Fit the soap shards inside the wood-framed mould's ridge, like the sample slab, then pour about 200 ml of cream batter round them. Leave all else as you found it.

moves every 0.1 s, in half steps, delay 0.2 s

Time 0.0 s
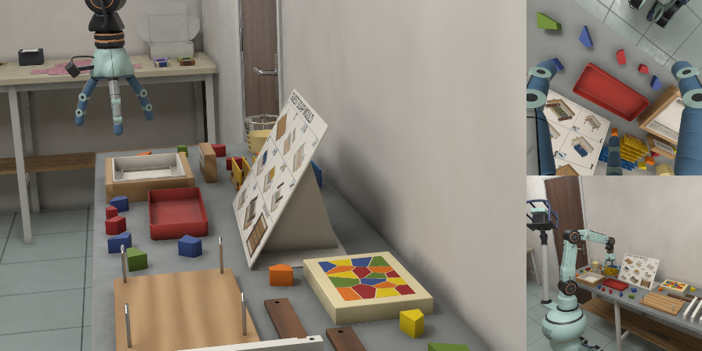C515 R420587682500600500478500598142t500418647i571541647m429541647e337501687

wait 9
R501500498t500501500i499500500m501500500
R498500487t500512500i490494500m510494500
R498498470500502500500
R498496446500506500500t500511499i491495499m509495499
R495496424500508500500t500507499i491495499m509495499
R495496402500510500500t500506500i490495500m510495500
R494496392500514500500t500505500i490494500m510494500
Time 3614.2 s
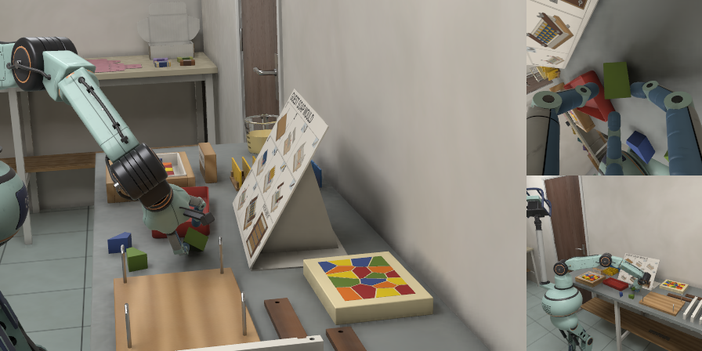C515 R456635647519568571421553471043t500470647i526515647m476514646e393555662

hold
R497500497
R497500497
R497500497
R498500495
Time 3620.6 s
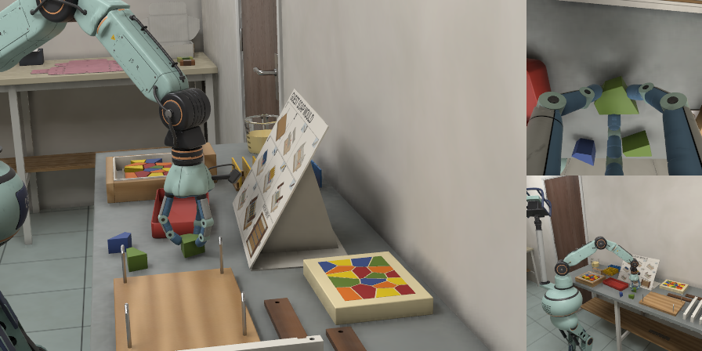C515 R460638649500600500466500406035t500475647i522513646m477513646e402525688

R500466500
R500468500
R501472498
R500484500
hold
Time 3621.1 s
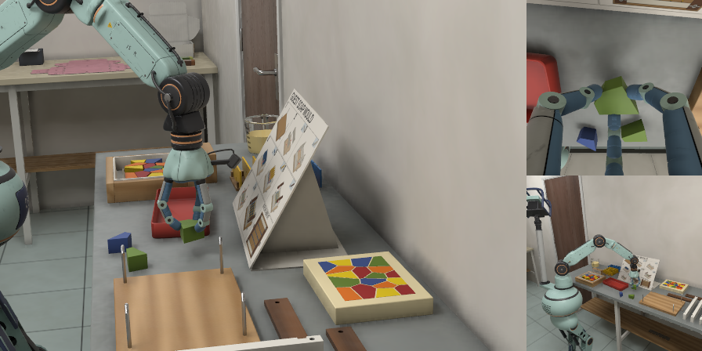C515 R460629649500600500466500406035t500475647i522513646m477513646e399521690

hold
hold
R499488502500494500500
R498476506500488500500
R493464519500478500500
R485458535500468500500
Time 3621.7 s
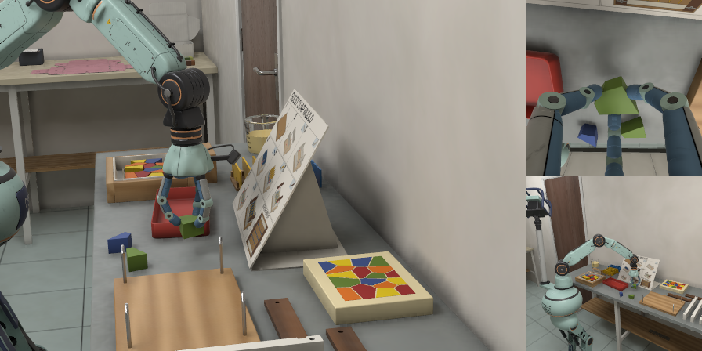C515 R460627650500600500469500405035t500475647i522513646m477513646e398519691

R476460560500454500500
R468468578500440500500i492494497
R465480585500430500500
R466490581500430500500
R469496580501428503500
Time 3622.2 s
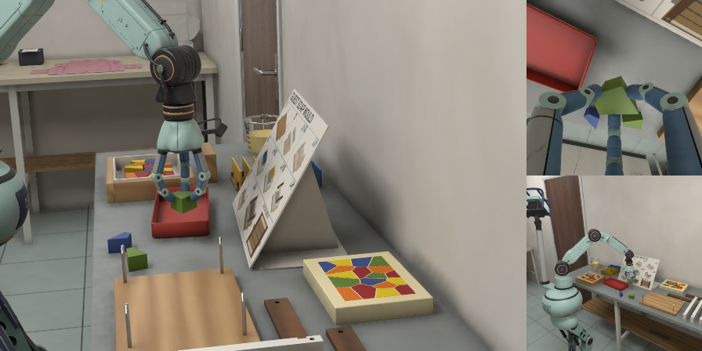C515 R455618662501600500504500400035t500475647i522513646m477513646e393507699

R470498576501428503500
R471500570500428500500
R471500568500428500500
R472500566502430501500
R474498565502430501500
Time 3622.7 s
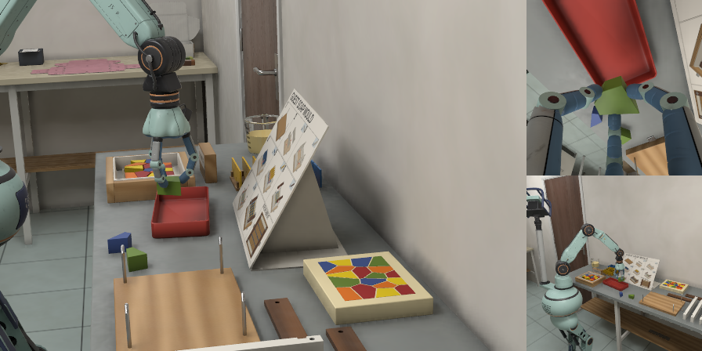C515 R446617684501600499567499426035t500475647i522513646m478513646e387497710

R474498565500428500500
R473500563500428500500
R474500561500428500500t500508497i491496497m508494497
R475500563500428500500
R474498565500428500500
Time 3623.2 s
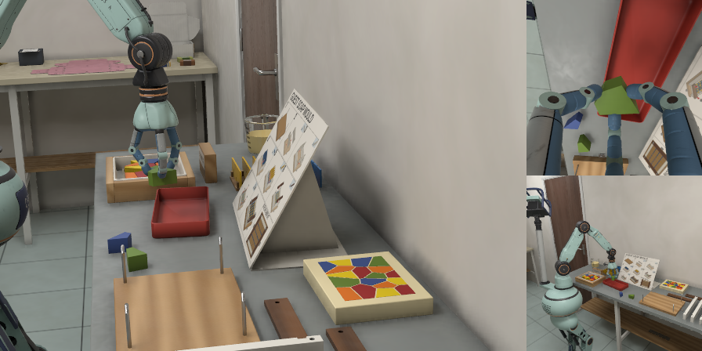C515 R438617702501600499599499484035t500475647i522512646m478514646e381492719

R475498563500428500500
R476500561500428500500
R475500563500428500500
R473500565499428502500
R473498565499428502500
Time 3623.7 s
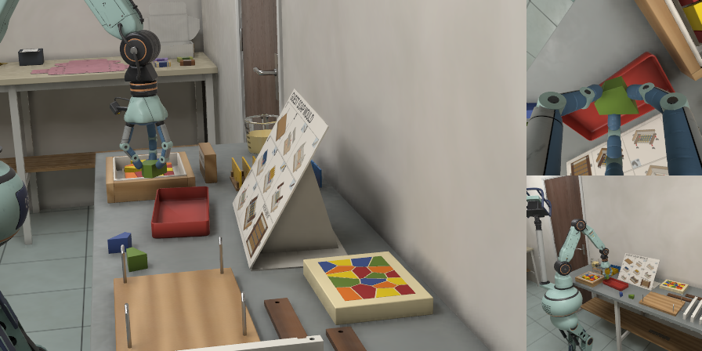C515 R431617721502600499582499557035t500475646i522513646m477513646e375487728

R472498566500426500500
R471500568500428500500
R472500571500428500500
R471500575500428500500t500507497i492494497m510495496
R468500578500428500500
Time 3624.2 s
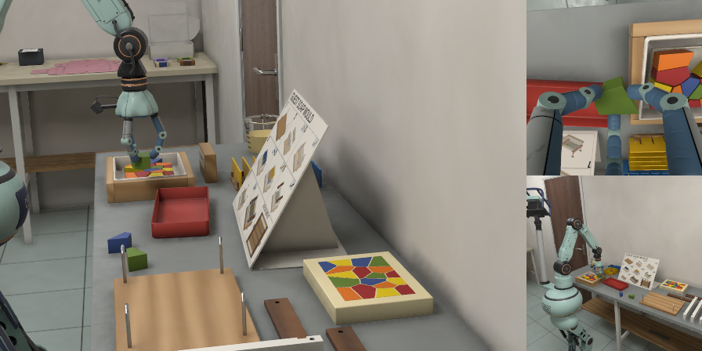C515 R423617739502600499527500596035t500475646i522513646m477513646e370485735

R466500581500430500500
R464506587499430502500
R464514587499434502500
R470526572502446501500
R477534553502460501500
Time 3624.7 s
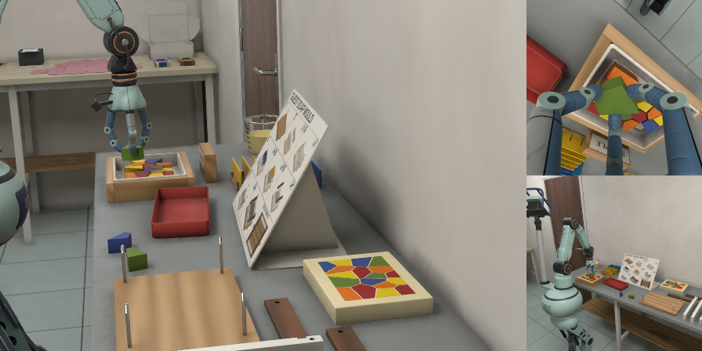C515 R415618759502600499467502594035t500475646i522513647m478514646e367484742

R487532529500474500500
R495524513500486500500i490495496m508494496
R499514504502494501500
hold
hold
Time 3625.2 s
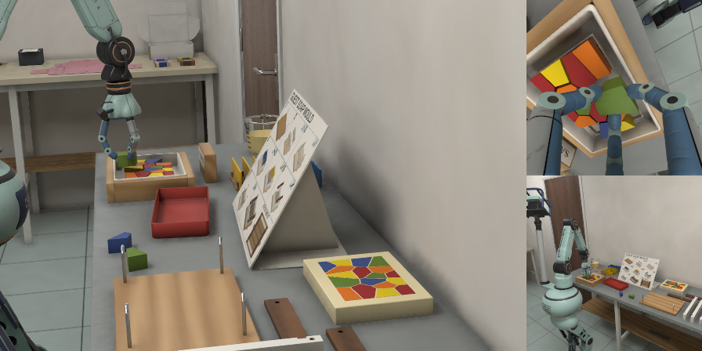C515 R409625771502600499436502577035t500475646i522513647m478514646e371488750

hold
R501506498
R503510499499502502500
R503512499
R502514501499500502500
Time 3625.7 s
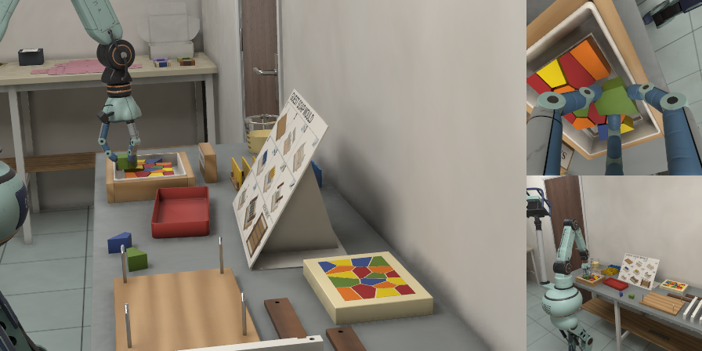C515 R409627771502600500436501577035t500475646i522513646m477513646e372488750

R500516500
R500514500
R504510499
R509508499
R511508498
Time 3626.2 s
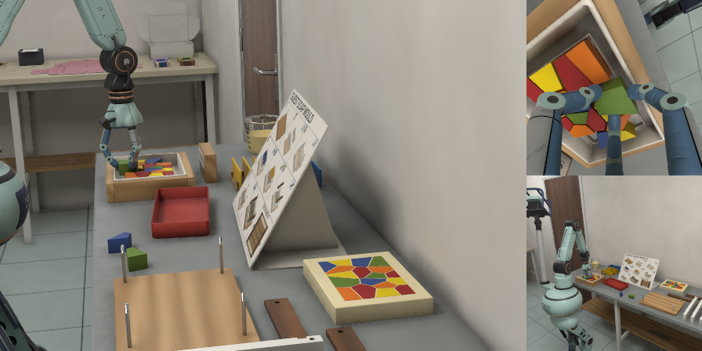C515 R410631771501600499436501577035t500475646i522513646m477513646e376491752

R513506500
R512504502
R510504502
R506502502
R502500501
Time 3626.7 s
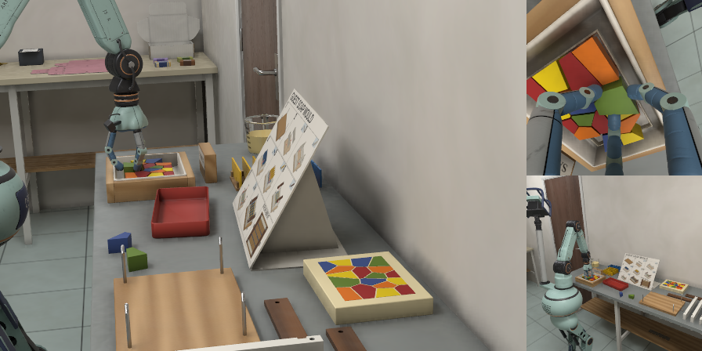C515 R413632771501600500436501577035t500475646i522513646m477513646e379493752

hold
R499500497
R501502498
Rt500505498i493496497m507496497
R500502500t500502499i498499499m502499499
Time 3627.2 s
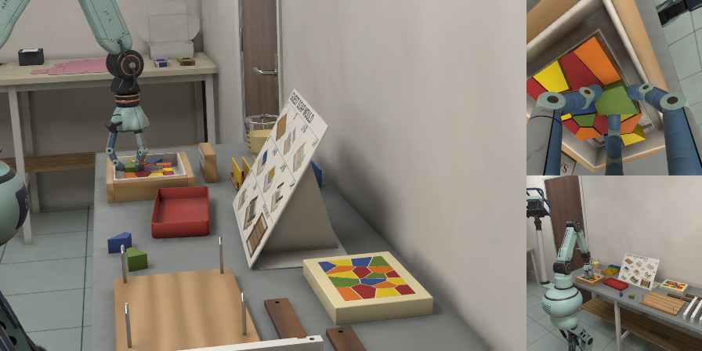C515 R414633771501600500436501577035t500475646i522513646m477513646e379493752

Rt500499500i501501500m499500500
Rt500497500i502501500m497501500
hold
hold
R500500500
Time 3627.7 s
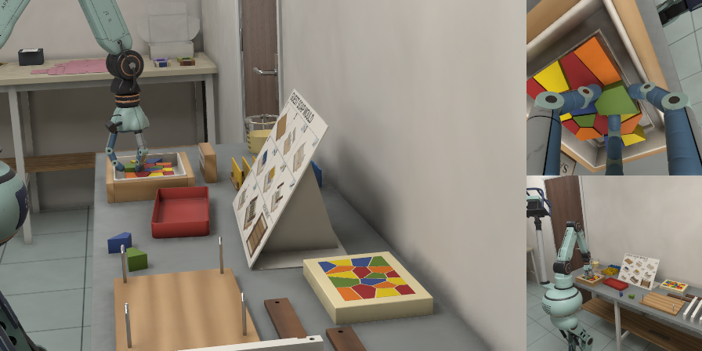C515 R414633771501600500436501577039t500473646i524514647m476514645e379493752

R500496500m499501501
R500488500
R500478500i502501500m500500501
R500470500t500499500
R500466500t500499501
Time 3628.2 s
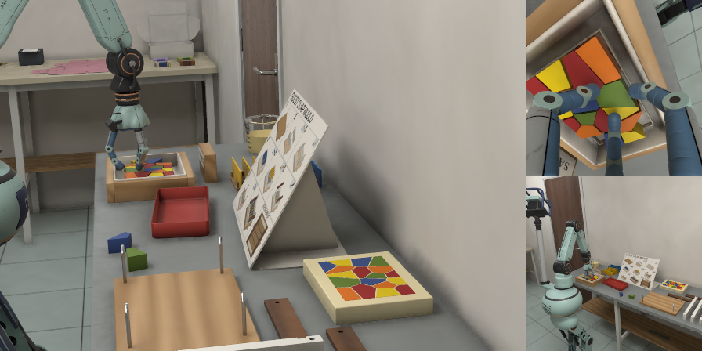C515 R414631771501600500436501577041t500472646i524514647m474515646e378492752

R500468500t500499501
R500480500
R500494500
hold
hold
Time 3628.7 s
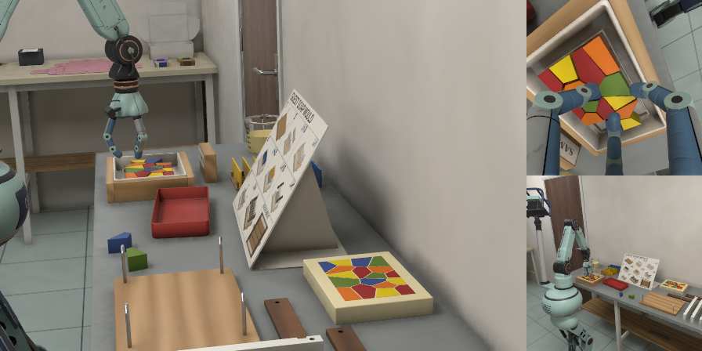C515 R413624771501600500436501577043t500471647i526515647m475515647e373488749

Rt500499500m499501500
Rt500492502i506503502m493504502
Rt500478504i521512504m479512504
Rt500461503i534519503m466520503
Rt500459499i535520499m465520499
Rt500469496i528516496m472516496
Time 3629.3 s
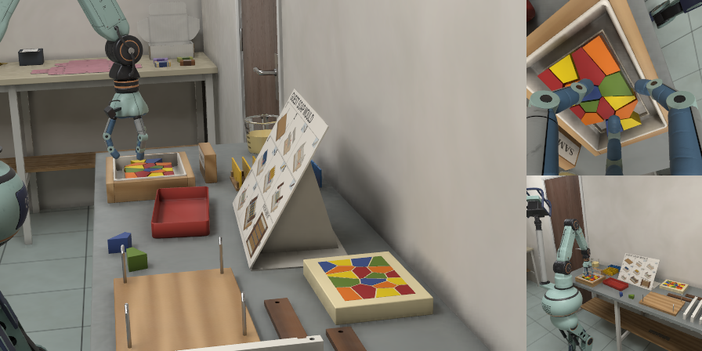C515 R413624771501600500436501577084t500450651i543525651m457525651e373488749

Rt500485496
Rt500493497
Rt500497499
hold
hold
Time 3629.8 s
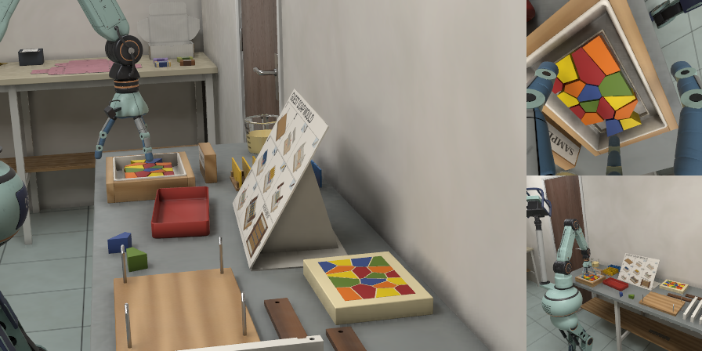C515 R413624771501600500436501577142t500419647i570541647m430541647e373488749

R501490498500502500500t500506500i495497499m505497499
R501480492500506500500t500513500i490494500m510494500
R504470478500510500500
R507468458500516500500t500510500i491495500m509495500
R508474435500522500500t500506500i491495500m509495500
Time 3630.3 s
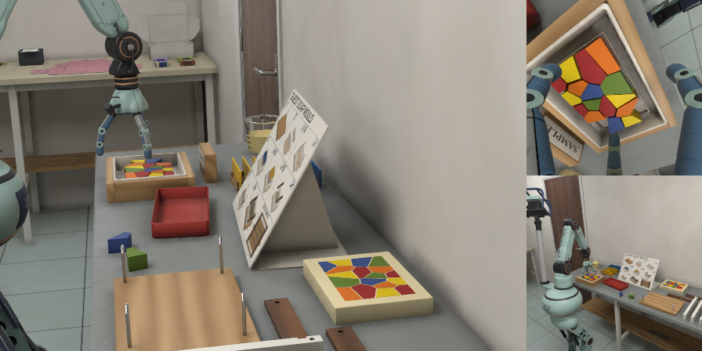C515 R414620769501600500440501580127t500429647i562536647m438536647e370486747

R513482417500528500500t500505500i491495500m509495500
R515492410500534500500t500505500i491495500m509495500
R514498403500538500500t500506500i491495500m509495500
R514500403499540502500t500507500i491495500m509495500
R514500401497542501500t500508500i491495500m509494500
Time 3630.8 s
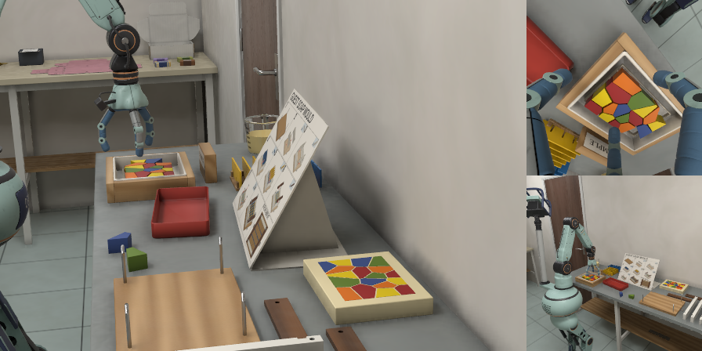C515 R417616747501600501464500593102t500438647i550529647m451529647e367484737

R514502403498546499500t500508499i491494498m510494498
R514502403498548499500t500508500i490494495m510494495
R516500404498548499500t500508500i490494491m511494490
R516500404497550501500t500508500i488493487m511494487
R514502403499552502500t500511494i490494490m510495490
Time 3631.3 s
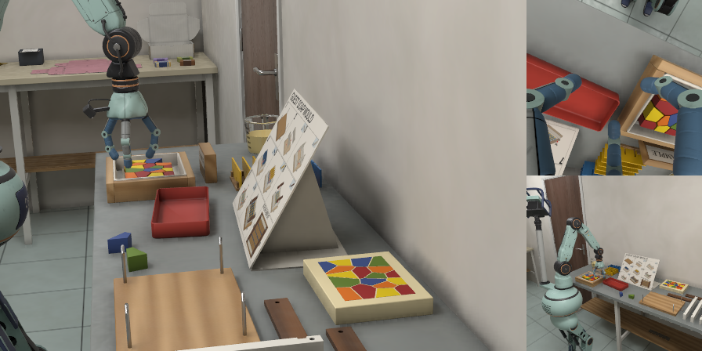C515 R421616720501600501507499600070t500450647i535520643m466520642e369484727

R516502404498552499500t500512490i491495494m508496495
R514500403498552499500t500512488i497499498m503498499
R513500405498552499500t500512491i497499500m503498500
R515502405497552501500t500509495
R515502405499552502500t500504500i498499499m502499499
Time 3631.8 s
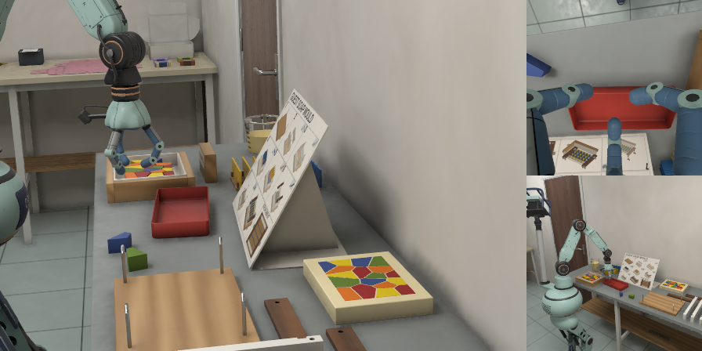C515 R425616693501600501555499584042t500468635i524514633m476514633e374488716

R516502404500552500500t500497504i495497498m505497498
R514500403498550499500t500497501i500499500m500500499
R513500405497546501500t500500498m499500501
R515502405498544499500t500505497i502501501m498501501
R515508405498544499500
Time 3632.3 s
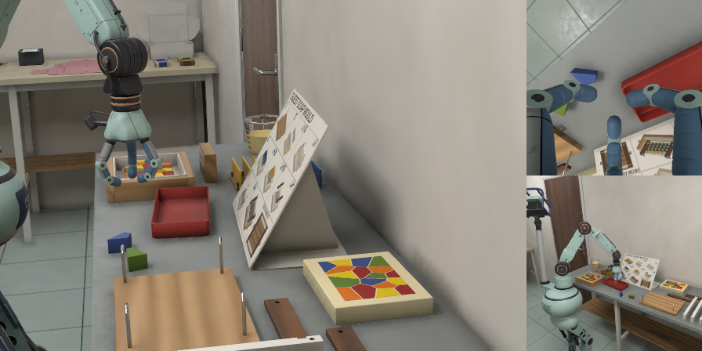C515 R429616667500600501587500549037t500469635i522512632m479512632e379494703

R512514407498542499500t500503499
R512522413500538500500
R512528419500534500500
R510538431497528501500
R508544448498522499500
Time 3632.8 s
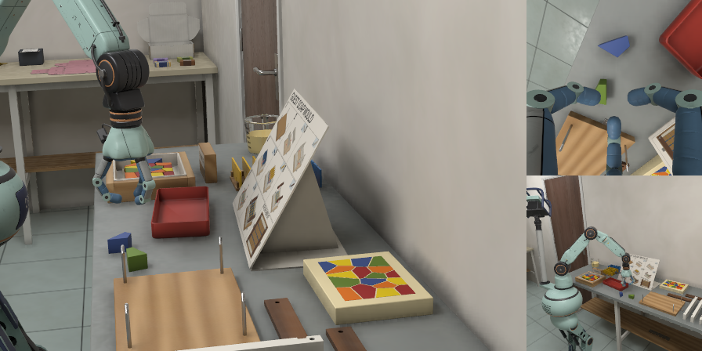C515 R433619644500600501599500516036t500474633i522513633m478513633e383502691

R506548466498518499500
R502550477498516499500
R502540490498510499500
R501526498498506499500
R500514500
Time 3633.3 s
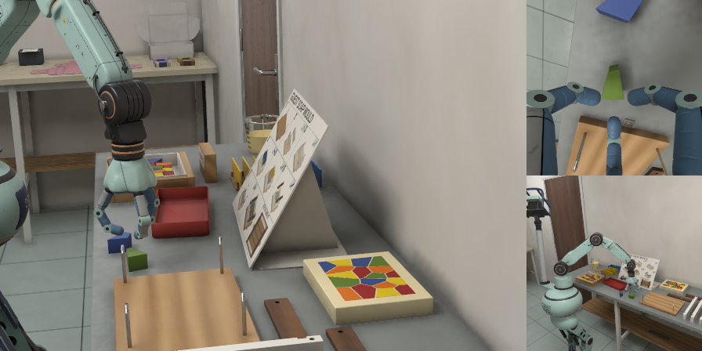C515 R434633633500600500600500496036t500474633i522513633m478513633e388515680

hold
hold
hold
R499506497
R498514495
R499518497
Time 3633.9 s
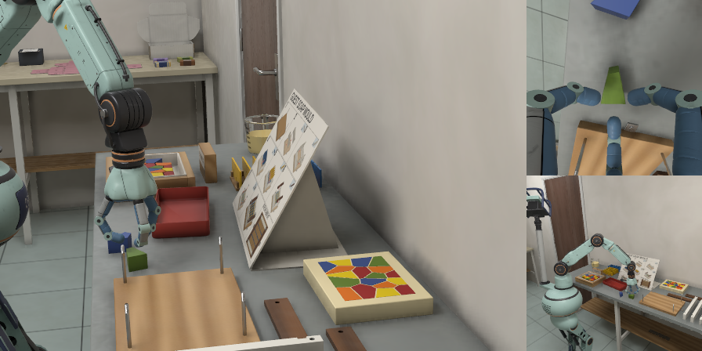C515 R434635632500600500600500495036t500474633i522513633m478513633e389516680

R500516500
R500516500
R500514500
R500510500
R500506500
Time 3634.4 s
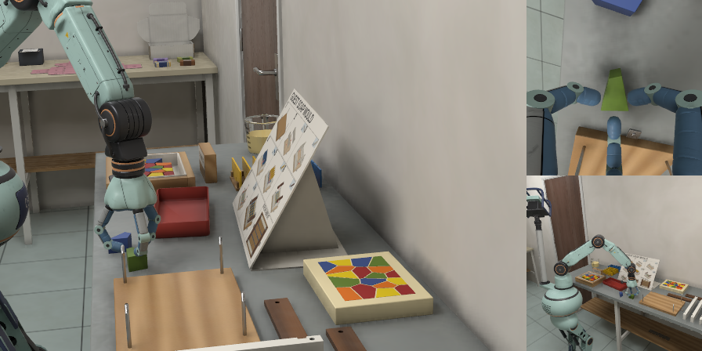C515 R434639632500600500600500495036t500474633i522513633m478513633e390519678

R500504500
hold
Rt500505500i496497500m504498500
hold
Ri496497500m504498500
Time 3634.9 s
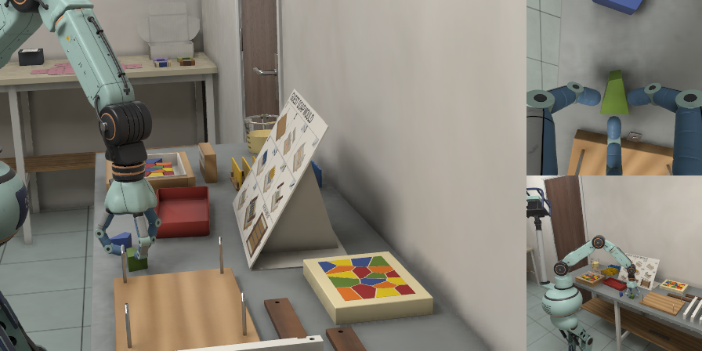C515 R434640632500600500600500495036t500474633i522513633m478513633e390520678

Rt500503500i495498500m504497500
Rt500498500i499500500m504497500
Rt500499500m501500500
Rt500501498i497498497m503499497
Rt500503498i495497497m503498497
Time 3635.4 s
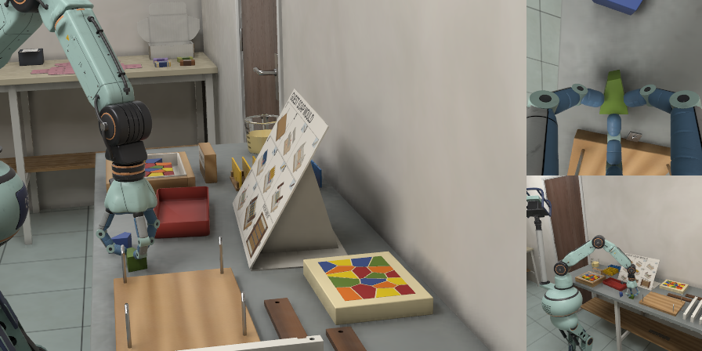C515 R434640632500600500600500495026t500477633i518511633m483509633e390520678

Ri496498498m502498498
Ri495497498m503498499
hold
R500496500
R500492500
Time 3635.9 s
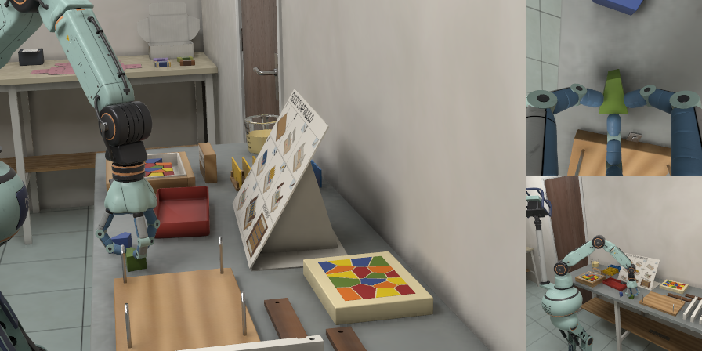C515 R434640632500600500600500495026t500477632i518511633m483509632e390520678

R500486500t500504499m504498498
R500480500
R500472500i495496497
R500466500
R500466500502502501500t500504498
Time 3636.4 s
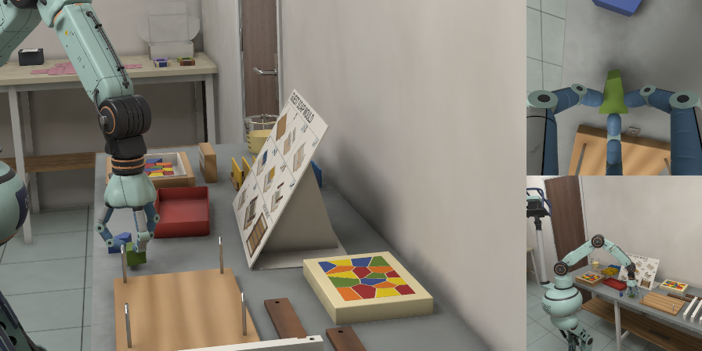C515 R434637632500600500600500495026t500478633i518511633m483510633e390518679

R500474500i495496496
R501484498500500500500
hold
hold
Rt500504497i494496496m505498497
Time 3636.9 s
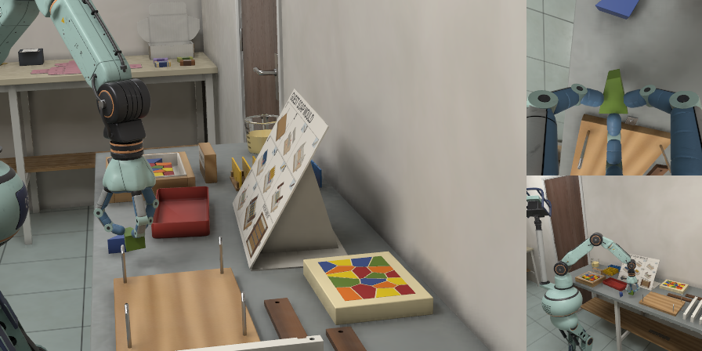C515 R434630632500600500600500494026t500478633i518511633m483510633e388514681

R500502500
R502512501
R502522501
R500530500
R499534502
R499528502
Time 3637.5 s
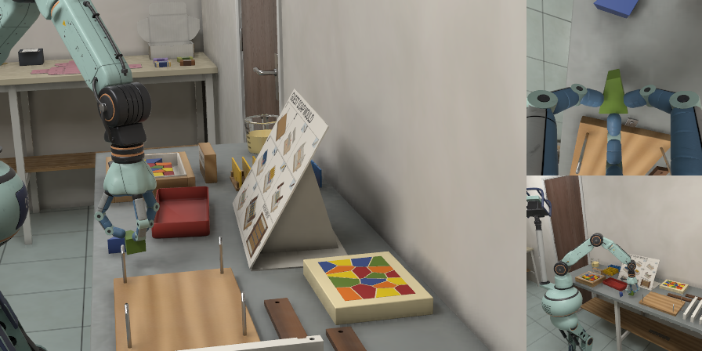C515 R434633632500600500600500494026t500478633i518511633m483510632e389516679

R500522500
R500516500
R500510500
hold
R500504500t500503498i496497497m504498498
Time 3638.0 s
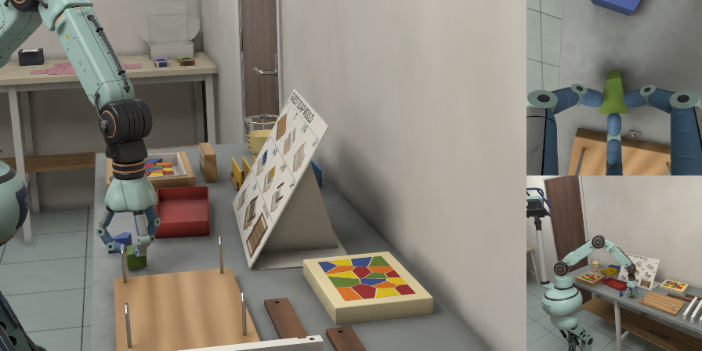C515 R434640632500600500600500494026t500478633i518511633m483510632e390520678

R500502500t500501499i498499499m501499499
Rt500499500i501501500m499501500
Rt500497500i502501500m498501500
hold
Rt500499500i502501500m497502500
Rt500501500
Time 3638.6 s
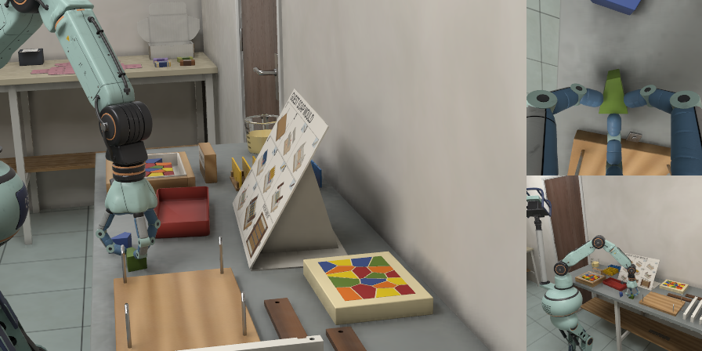C515 R434640632500600500600500494028t500476633i519511633m482510632e391520678

R500502500
Rt500506500i495497500m504498500
Rt500506500
hold
Rt500500499i498498499m500499500
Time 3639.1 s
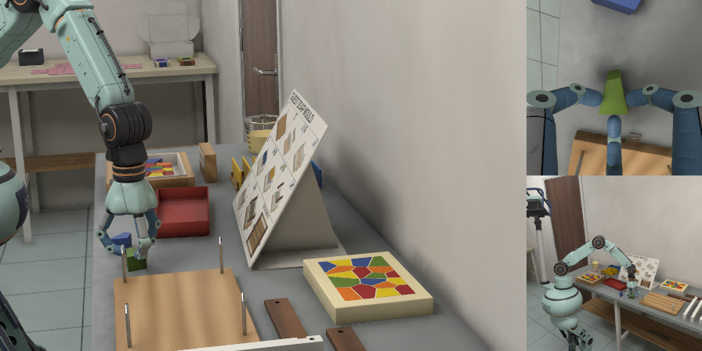C515 R434641632500600500600500494027t500478633i518511633m481511632e391520678

Rt500502497i496496496m503498498
Rt500504497i494495495m505497497
hold
Ri494496496
Rm504498498
R500498500
R500496500
R500492500
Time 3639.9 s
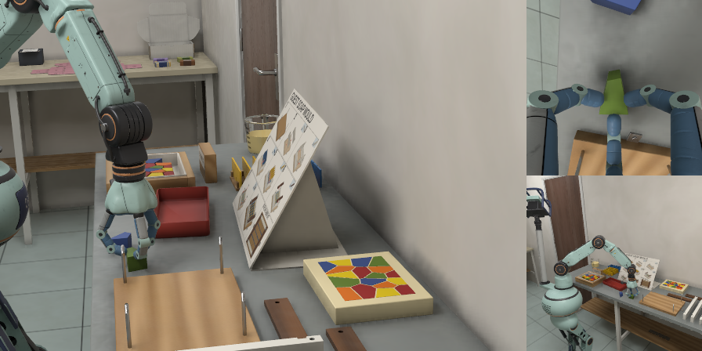C515 R434640632500600500600500494026t500478633i518511633m483510632e391520678

R500486500
R500480500
R500476500
R500472500
R501470498
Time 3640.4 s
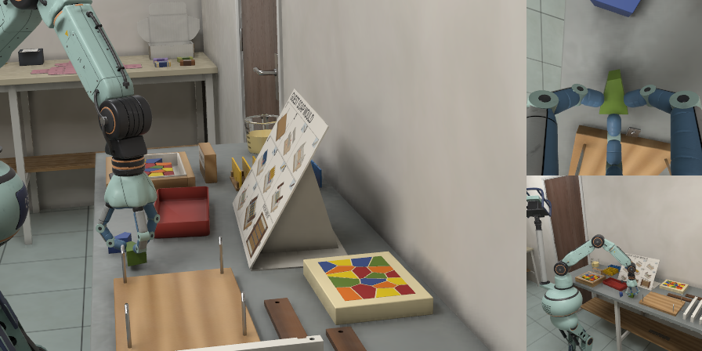C515 R434637632500600500600500494026t500478633i518511633m483510632e390518679

R501474498
R500482500
R500490500
hold
hold
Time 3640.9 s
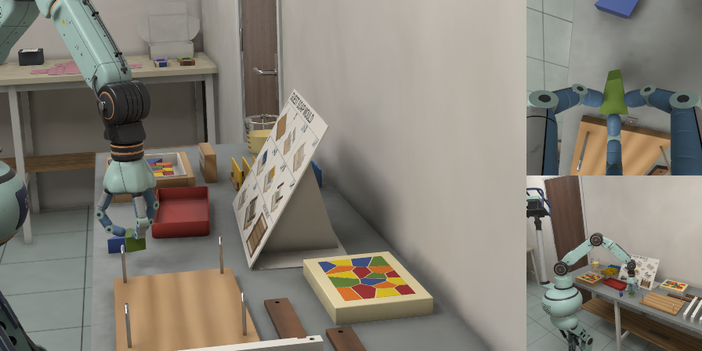C515 R434630632500600500600500494026t500478633i518511633m483510632e388514681

hold
R501486504
R500470511
R499456532500502500500
R499454557500506500500
R499460585500506500500
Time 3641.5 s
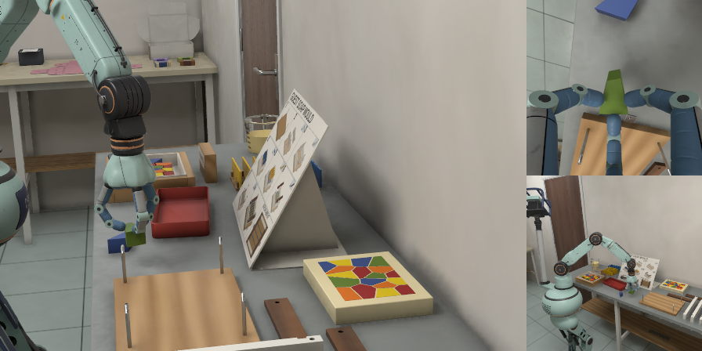C515 R434626634500600500600500494026t500478633i518511633m483510632e386510684

R499474602500506500500
R499486614502508501500
R498494618502510501500
R498498618502510501500
R499500616502512501500
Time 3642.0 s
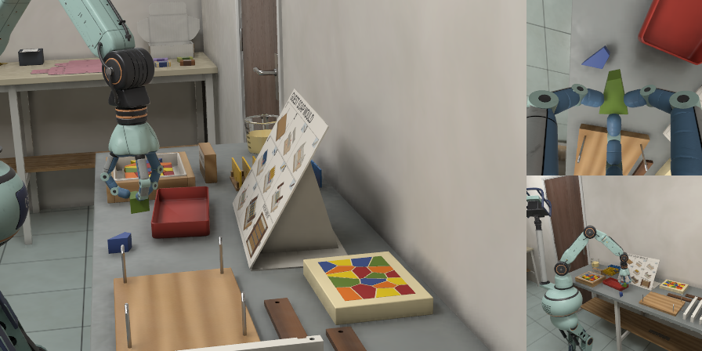C515 R434619660500600500599500487026t500478633i518511633m483510632e383498701

R500500619502512501500
R499500621500512500500
R499500621500512500500
R499498616502512501500
R498498618502512501500
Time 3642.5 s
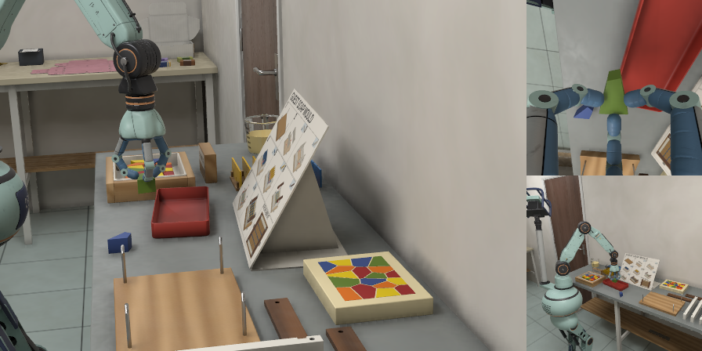C515 R433619693500600499597500476026t500478633i518511633m483510632e380491717

R498500618502512501500i495494496
R500500619502512501500
R500500619502512501500
R500500619503512499500
R501500621503512499500
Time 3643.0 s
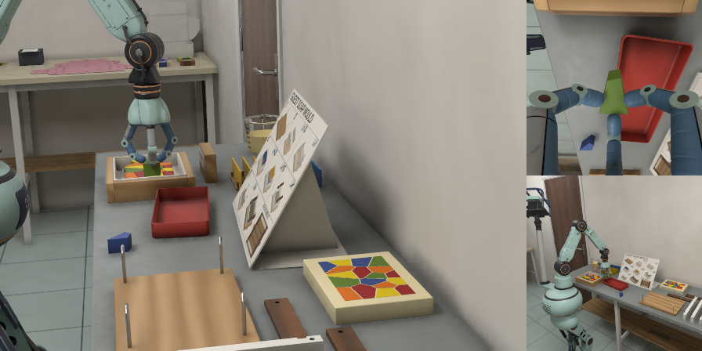C515 R432619725500600499594500465026t500478633i518511633m483510632e378489731

R502500620502512501500
R501500621502512501500
R500500619502510501500
R499500621502510501500
R500504619503508499500
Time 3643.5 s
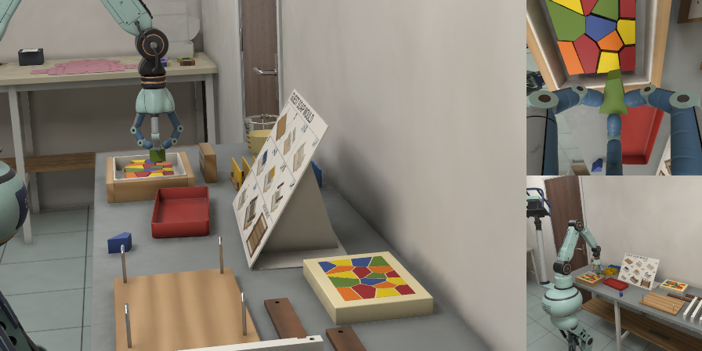C515 R432618759500600499589500454026t500478633i518510633m483510632e379491744

R500508619503508499500
R499520602500506500500
R501532579500506500500
R501536549
R501530522
